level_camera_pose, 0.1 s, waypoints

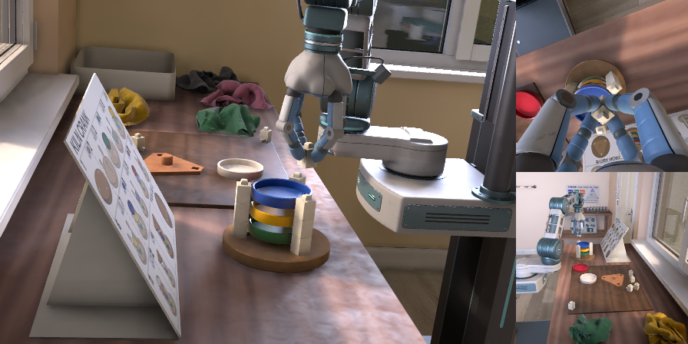R 115 314 1121, 0 100 1, -83 1 -56, 18, tips 0 -16 157, 18 0 157, 0 21 157, -19 0 157. Camera 509, 3 31 95, 100 -9 0
R529579530500600501417501444018t500500500i500500500m500500500r500500500

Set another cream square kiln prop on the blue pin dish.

R529579525500600500417500444004t500510495i485500492m500486493r514500493
